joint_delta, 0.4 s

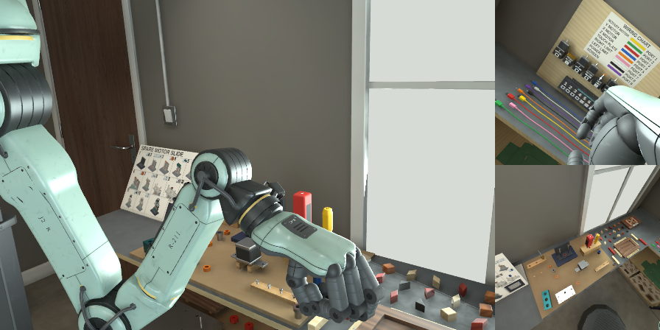R joints 3 16 131 -18 -97 12, 615 -79 287, 24 -11 -96, 87 -42 26, 9, tips 22 36 128, 23 76 130, 8 52 89, -13 48 80. Torso joints 675. Base. Camera 620 -579 641, -23 94 -26, 97 22 -6

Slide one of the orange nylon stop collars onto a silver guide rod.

R500500500500500500501t500500500i500500500m500500500r500500500 B523502613
